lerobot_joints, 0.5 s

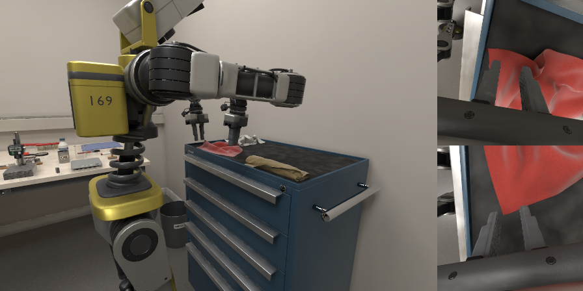R joints 85 11 -86 90 -91 85 -30, 414 48 454, -3 15 -99, 95 32 2, 26. L joints 111 71 -119 117 -82 71 -42, 381 282 442, 2 -17 -98, 99 11 0, 26. Torso joints 483. Base. Camera -117 -626 614, 55 81 -20, 83 -56 0
{"right_j1.pos": 85.3, "right_j2.pos": 11.3, "right_j3.pos": -86.4, "right_j4.pos": 90.3, "right_j5.pos": -91.1, "right_j6.pos": 84.6, "right_j7.pos": -30.0, "right_grip.pos": 24, "left_j1.pos": 110.7, "left_j2.pos": 71.4, "left_j3.pos": -118.8, "left_j4.pos": 116.9, "left_j5.pos": -81.7, "left_j6.pos": 71.3, "left_j7.pos": -41.9, "left_grip.pos": 24, "t1.pos": 483.3, "forward.pos": 0.0, "left.pos": 0.0, "turn_left.pos": 0.0}

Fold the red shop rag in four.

{"right_j1.pos": 84.3, "right_j2.pos": 12.5, "right_j3.pos": -86.4, "right_j4.pos": 91.2, "right_j5.pos": -92.4, "right_j6.pos": 82.9, "right_j7.pos": -17.3, "right_grip.pos": 24, "left_j1.pos": 110.7, "left_j2.pos": 71.4, "left_j3.pos": -118.8, "left_j4.pos": 116.9, "left_j5.pos": -81.7, "left_j6.pos": 71.3, "left_j7.pos": -41.9, "left_grip.pos": 24, "t1.pos": 483.3, "forward.pos": 0.0, "left.pos": 0.1, "turn_left.pos": 0.0}
